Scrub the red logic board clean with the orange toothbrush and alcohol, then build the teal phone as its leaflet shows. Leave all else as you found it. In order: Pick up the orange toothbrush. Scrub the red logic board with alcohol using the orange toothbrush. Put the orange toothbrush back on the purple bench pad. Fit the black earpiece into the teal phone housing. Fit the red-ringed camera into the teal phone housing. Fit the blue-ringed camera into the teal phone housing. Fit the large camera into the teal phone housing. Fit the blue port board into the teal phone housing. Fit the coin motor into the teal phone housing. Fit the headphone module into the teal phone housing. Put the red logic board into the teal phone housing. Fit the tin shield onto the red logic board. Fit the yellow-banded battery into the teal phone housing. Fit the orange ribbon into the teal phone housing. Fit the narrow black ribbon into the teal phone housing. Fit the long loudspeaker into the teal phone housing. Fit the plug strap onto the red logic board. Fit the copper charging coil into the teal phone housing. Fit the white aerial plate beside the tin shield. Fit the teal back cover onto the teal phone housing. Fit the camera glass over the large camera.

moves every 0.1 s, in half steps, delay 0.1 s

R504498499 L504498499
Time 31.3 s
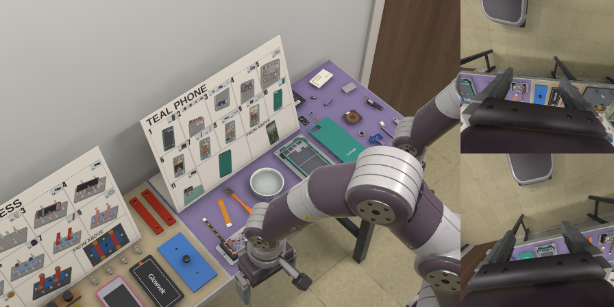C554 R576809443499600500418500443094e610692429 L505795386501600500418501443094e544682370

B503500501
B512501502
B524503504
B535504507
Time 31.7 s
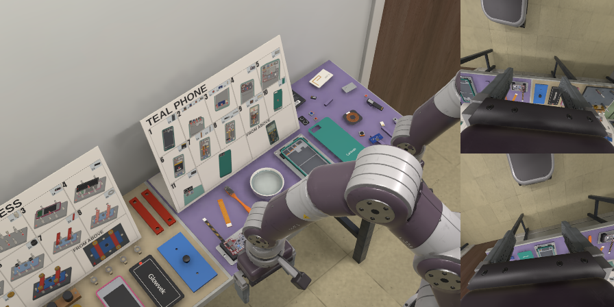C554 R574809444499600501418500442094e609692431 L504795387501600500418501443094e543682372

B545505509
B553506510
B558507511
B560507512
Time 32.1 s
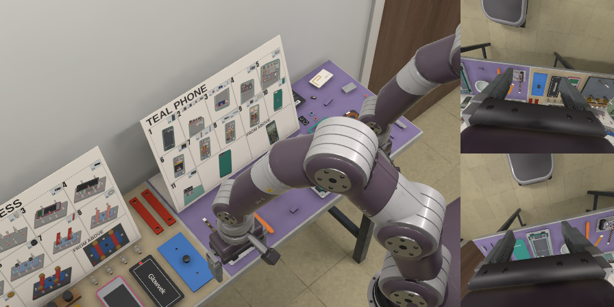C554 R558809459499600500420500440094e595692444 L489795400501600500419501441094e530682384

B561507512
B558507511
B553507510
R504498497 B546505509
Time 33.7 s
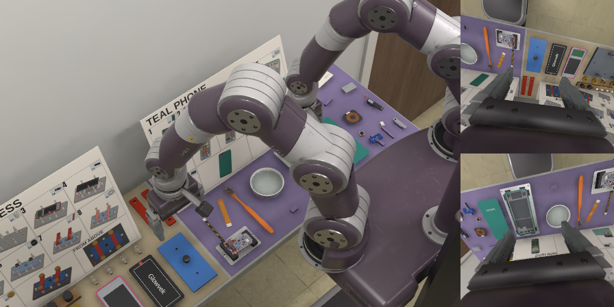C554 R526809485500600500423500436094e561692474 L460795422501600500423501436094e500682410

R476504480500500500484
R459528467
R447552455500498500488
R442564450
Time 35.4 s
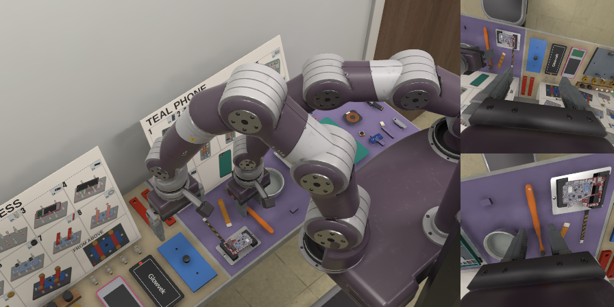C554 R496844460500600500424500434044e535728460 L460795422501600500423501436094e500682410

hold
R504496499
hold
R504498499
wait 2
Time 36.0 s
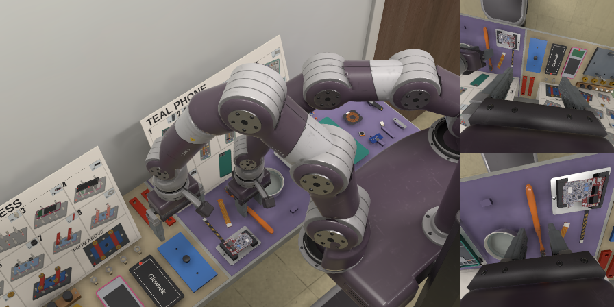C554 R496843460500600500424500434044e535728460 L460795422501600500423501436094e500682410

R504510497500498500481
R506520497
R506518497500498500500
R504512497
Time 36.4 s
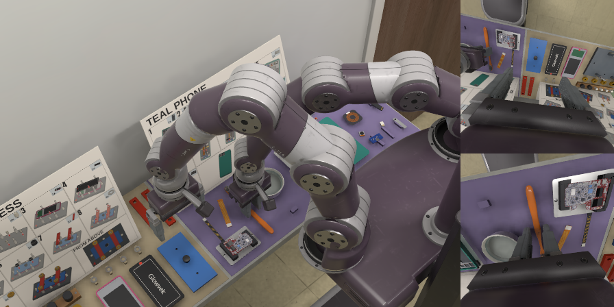C554 R496846460500600500425500434025e535730460 L460795422501600500423501436094e500682410

R504512499
R502512500
R502510500
R502508500
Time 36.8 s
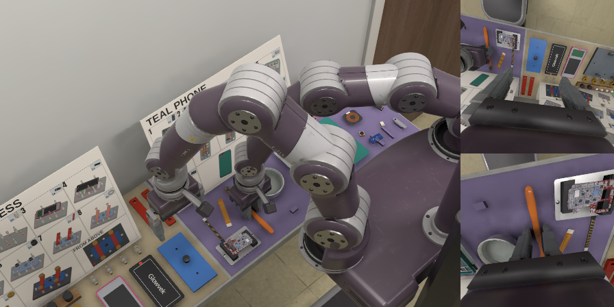C554 R496849460500600500425500433025e534733459 L460795422501600500423501436094e500682410

hold
hold
hold
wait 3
R502500500500500500494
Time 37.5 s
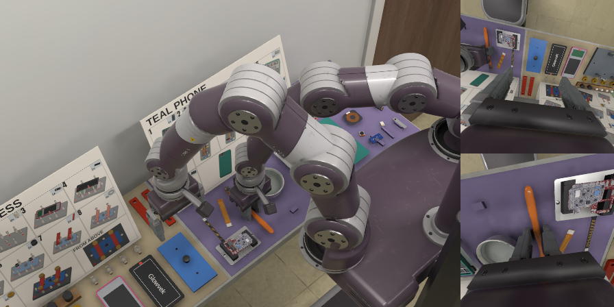C554 R496850460500600500425500433025e534733459 L460795422501600500423501436094e500682410

hold
R502500502500500500494
hold
R502500502500500500495
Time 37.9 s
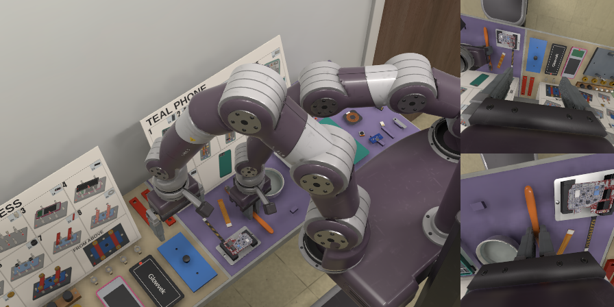C554 R496850460500600500426500433013e534733459 L460795422501600500423501436094e500682410

hold
R502496500
R502480502501500506500
R501460504501502516496
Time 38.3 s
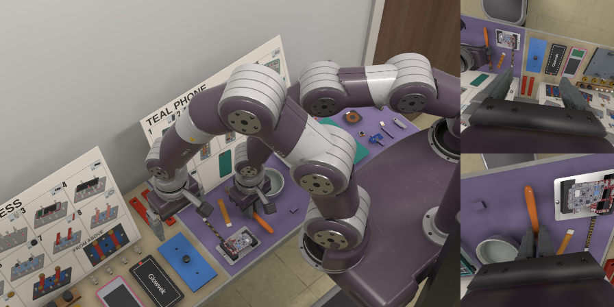C554 R496849460499600500426499433012e534733460 L460795422501600500423501436094e500682410

R498450511501504540500
R497448517501504563500
R500446522503504573500e549456511 Le496500501
R505446526504504575500
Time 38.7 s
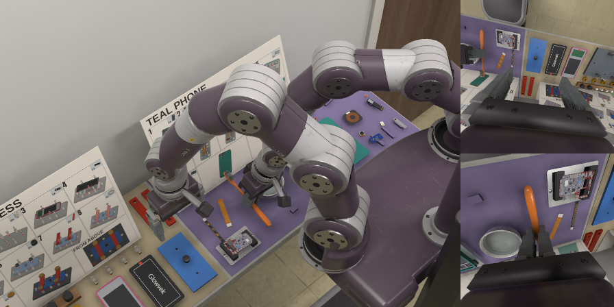C554 R495839462465594501429474435012e540721461 L460795422501600500423501436094e500682410

R514448522499494573500
R524448510495480570500
R539452493480472565500
R554456482462468560500
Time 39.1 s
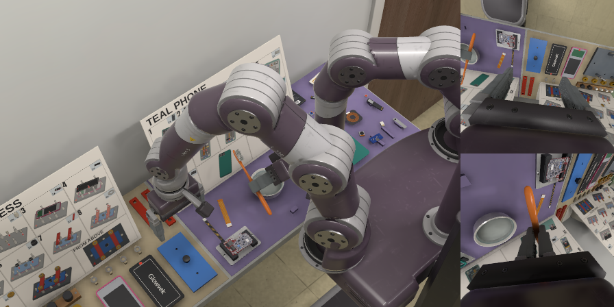C554 R499827466423564494456441432012e548720467 L460795422501600500423501436094e500682410

R567462479444468549500
R578466481430470539500
R585470484422470527500
R586474490424470516500
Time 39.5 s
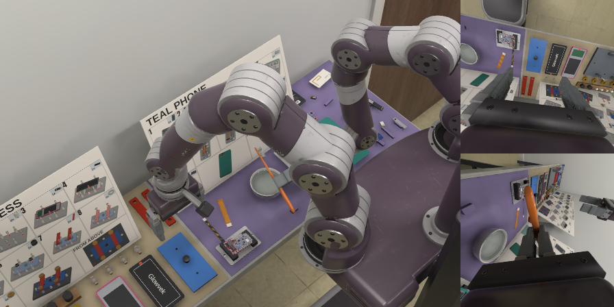C554 R514819462414526457493409460012e554734490 L460795422501600500423501436094e500682410

R574482494438472507500
R554490496458478502500
R530498496478486500500
hold
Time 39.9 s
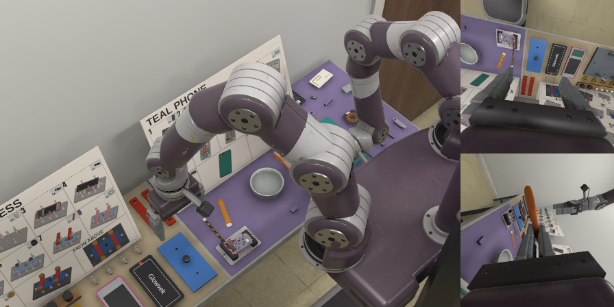C554 R528816461422501437500400499012e564747507 L460795422501600500423501436094e500682410

hold
hold
hold
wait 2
L498498502501500504497
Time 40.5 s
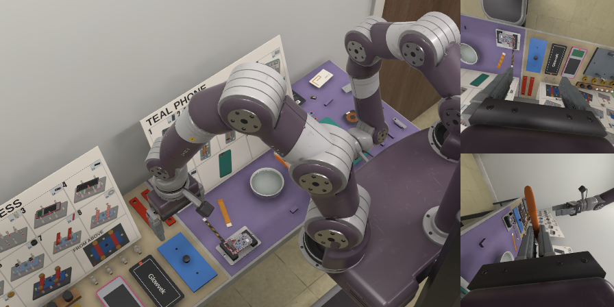C554 R528816461423500436500400500012e565749508 L460795422501600500423501436094e500682410

L483490517506504519500
L464482535513508538494
L444480559521512559494
L431478578528514576494
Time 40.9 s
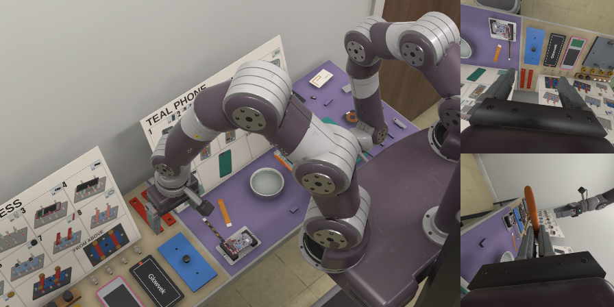C554 R528816461423500436500400500012e565749508 L456794426487599504422492438087e503681410

R502498500 L435476589533516581500
L448474595539518578494
L477478606552522563500
L507484615565526543494
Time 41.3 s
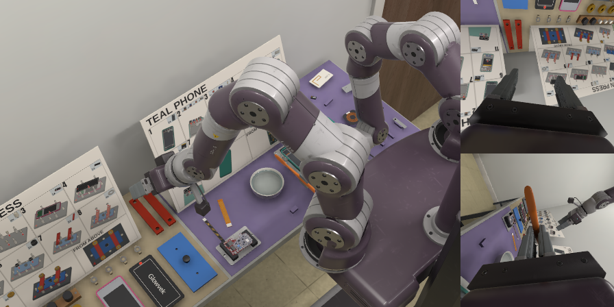C554 R528816461423500436500400500012e565749508 L441790444439574529428463442075e504684414

L541496612574532515500
L566506606576540492494
L584516590572546470500
L595524576563550456494
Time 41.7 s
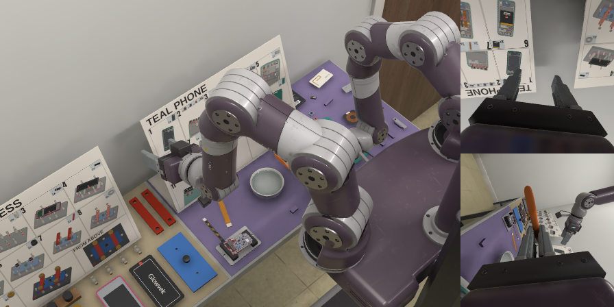C554 R528816461423500436500400500012e565749508 L447789468440539570420482443063e493698421

L600530559551550446500
L604534544541552437496
L605536527530554433500
L604538513520554431496
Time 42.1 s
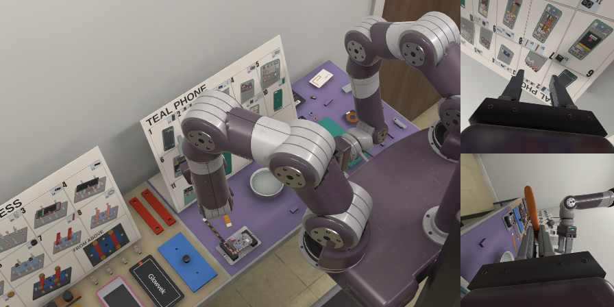C554 R528816461423500436500400500012e565749508 L468795482481521596409533475053e482714424

L600540500509554429500
L596540490499554429497
L592540479489556429500
L586540470481556432496
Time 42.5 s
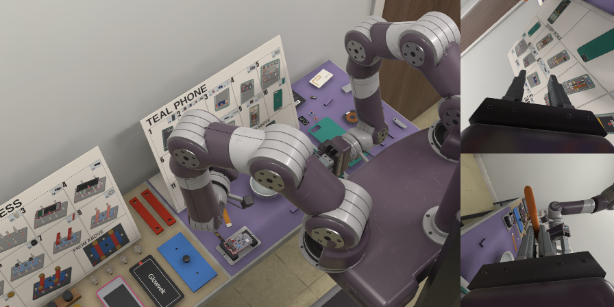C554 R528816461423500436500400500012e565749508 L489804483527510596436576510046e474729426

L580542459474556436500
L572544452467556441500
L557538455467548455500
L540526464474534470500
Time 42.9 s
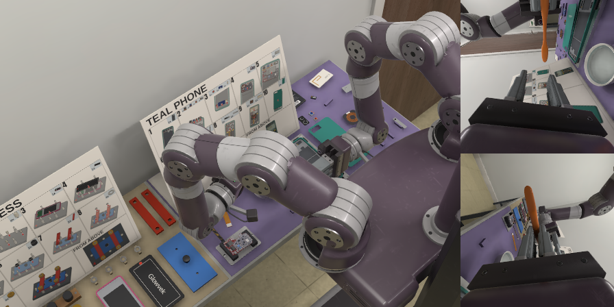C554 R528816461423500436500400500012e565749508 L505813475565502576485598511042e470743429

L523514480485520484500
hold
hold
hold
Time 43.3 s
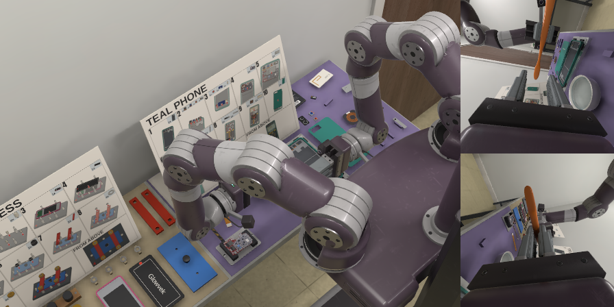C554 R528816461423500436500400500012e565749508 L510816471577500563500600500042e470748431

hold
hold
hold
L504498499
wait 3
L510498508500500500494
L516498519498498498500
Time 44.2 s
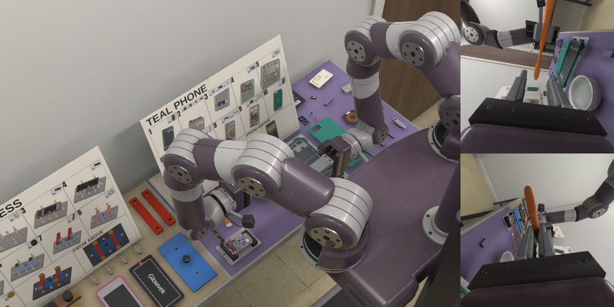C554 R528816461423500436500400500012e565749508 L511816471577500564500600500042e470748431

L524498528
L528498531498500500494
L525498526500500500500
L519498515500498500496
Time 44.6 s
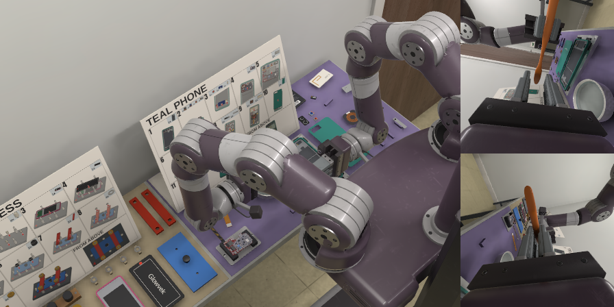C554 R528816461423500436500400500012e565749508 L516816477577501564501600498030e473747437

L511498506
L504498501500500500500
hold
hold
hold
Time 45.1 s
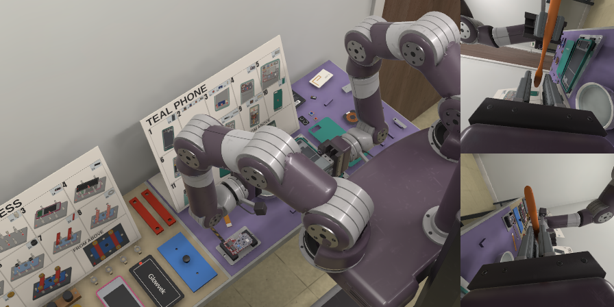C554 R528816461423500436500400500012e565749508 L517816479577500564501600498026e475747439

L499500496
L497500493500500500474
hold
hold
hold
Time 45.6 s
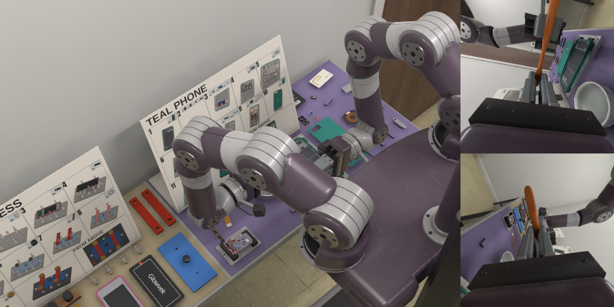C554 R528816461423500436500400500012e565749508 L517816478577500564501600498012e474748438

hold
hold
R502498500500500500519
hold
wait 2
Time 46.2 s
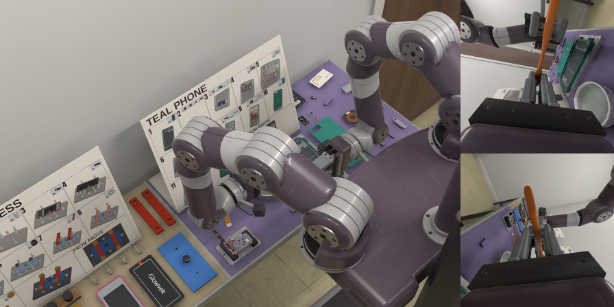C554 R528816461423500436500400500031e565749508 L517817478577500564501600498012e474748438

R509498502
R519498513
R536498528500500500503
R555498543
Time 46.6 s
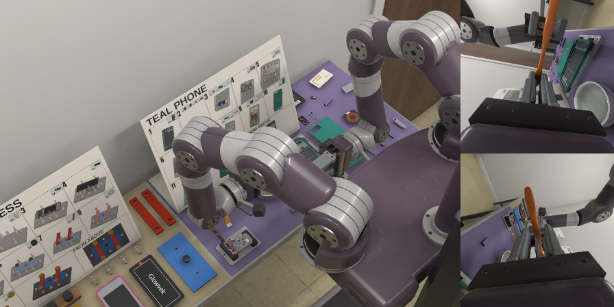C554 R530816462423500436500400500031e567748509 L516817478577500564501600498012e474747438

R566498551500500500505 L498494509503492506500
R569500554 L490484522509476517500
R569500554 L480474534516460532500
R566498551 L469468542519448545500
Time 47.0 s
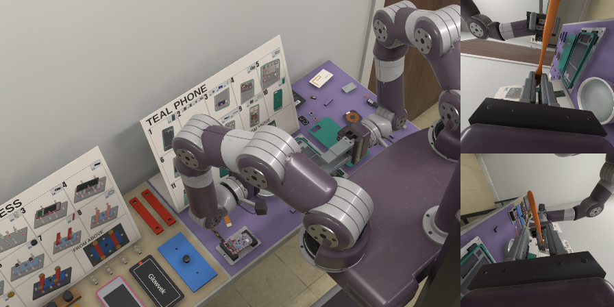C554 R543816473423500437500400500037e584748521 L515815480571502570495600501012e475745438

R555498543500498500503 L461466544513444559500
R538500530 L457466541506444564500
R521500516 L456470535494450568500
R507498507 L456472528483454570500
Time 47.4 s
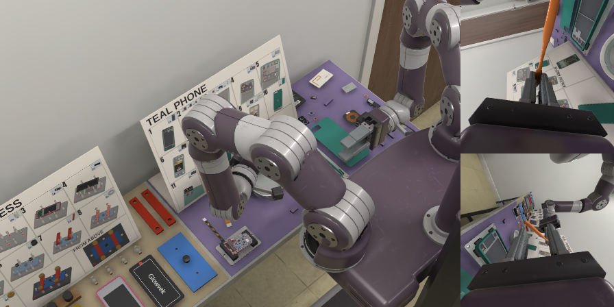C554 R555816482423500436500400500040e599748526 L507809490535517592455589501012e481730439

L459478520468460567500
L461486509454466561500
L467498500440472550500
L476512490429474534500
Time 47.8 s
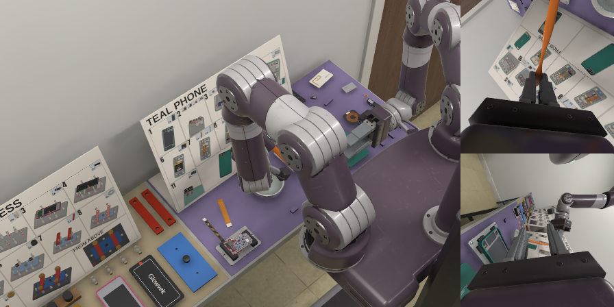C554 R555816484423500436500400500040e600747527 L498805495493545589422553467012e500710444

L494530481421482513500
L516544475419492489500
L524542475431498478500
L519528482456500482500
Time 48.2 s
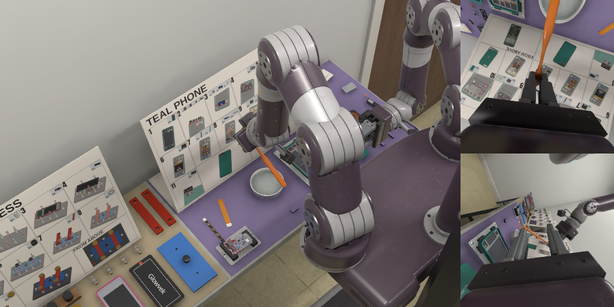C554 R556816484423500436500400500040e600747527 L496811491478583551422517439012e516696446

L514520487475502488500
R501498496 L510516488482502489500
L510516488482502491500
L506514491480500493500
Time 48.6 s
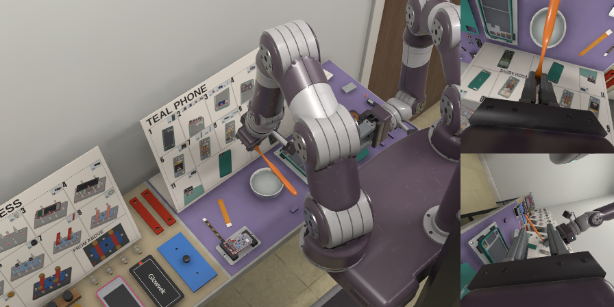C554 R555816484423500436500400500040e600747527 L499817488488595529423510437012e516696449

L506516491480500493500
L510518490482502491500
L514524487481502487500
L522550478465502478500
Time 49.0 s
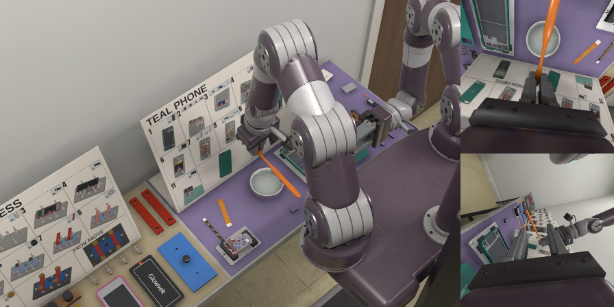C554 R556816484423500436500400500040e600747527 L501821486494599515423505436012e515699452

L529574470449502469500
L524568477458502473500
L516548485477502484500
L508524488491500494500
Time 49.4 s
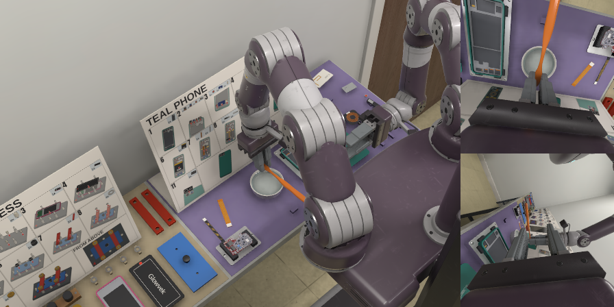C554 R555816484423500436499400500040e600747526 L506834482512598486423500436012e510714462

L503506493498500498500
L501498496
hold
hold
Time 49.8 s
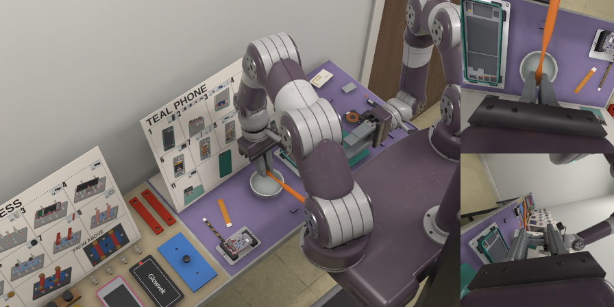C554 R556816483423500436500400500040e600747526 L507837481515597481423500437012e510718464

hold
hold
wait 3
R499500496 L497498496
hold
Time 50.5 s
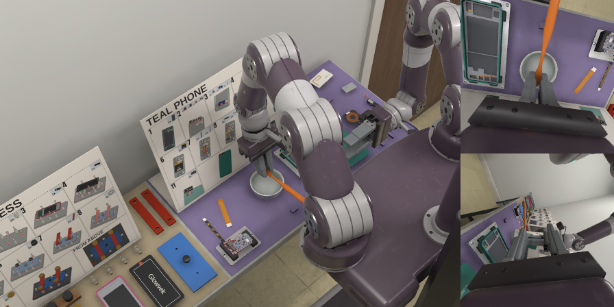C554 R556816484423500436500400500040e600747527 L507837481515597481423500437012e510718464

R499498496
R499498496
hold
L500502498
L499514496
